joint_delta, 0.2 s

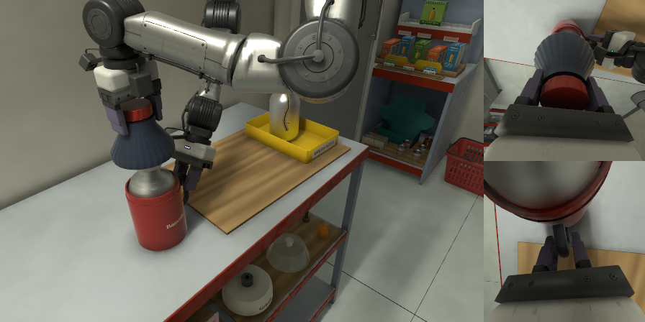R joints 3 2 -59 66 -19 -37 40, 314 73 90, 48 30 -83, 54 -84 0, 27. L joints 17 22 -43 107 -152 103 160, 396 130 304, 0 1 -100, -91 -40 0, 65. Torso joints 747. Base. Camera 451 732 576, -34 -77 -54, -91 42 -2

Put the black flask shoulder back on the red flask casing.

R503496501490499506501473 L485489490463482458502487
